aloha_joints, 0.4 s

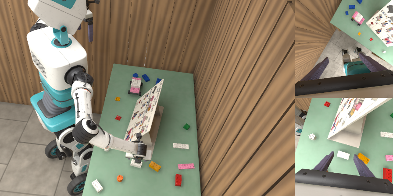R joints 72 121 -111 100 -58 49 -89, 185 -560 825, 24 28 -93, 74 -67 -1, 82. L joints 112 35 -60 119 -51 115 -82, 272 137 1195, 0 0 -100, 0 -100 0, 128. Torso joints 386. Base. Camera -368 -1122 2182, 48 48 -74, 79 -61 11
[1.946, 0.609, -1.051, 2.070, -0.888, 2.003, -1.438, 1.00, 1.257, 2.107, -1.939, 1.743, -1.016, 0.863, -1.559, 0.64, 0.386, 0.000, 0.000, 0.000]

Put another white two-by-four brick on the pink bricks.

[1.946, 0.609, -1.052, 2.071, -0.888, 2.003, -1.438, 1.00, 1.318, 2.074, -2.122, 1.716, -0.932, 0.679, -1.535, 0.64, 0.386, 0.000, 0.000, 0.000]
